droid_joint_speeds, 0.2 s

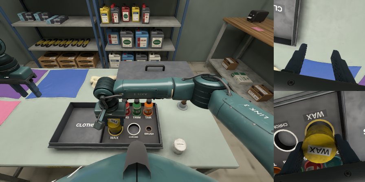R joints 75 -1 -92 87 -105 88 -91, 374 98 76, 0 0 -100, 1 100 0, 58. L joints 93 73 -91 93 91 -92 19, 446 439 187, 0 1 -100, 2 100 1, 48. Torso joints 428. Base. Head 0 45. Camera 111 0 539, 71 0 -71, 0 -100 0

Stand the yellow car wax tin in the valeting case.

[-0.05, -0.02, -0.05, -0.06, -0.05, -0.06, -0.02, 0.51, 0.00, 0.00, 0.00, 0.00, 0.00, 0.00, 0.00, 0.57, 0.000, 0.000, 0.000, 0.00, 0.00, 0.00]
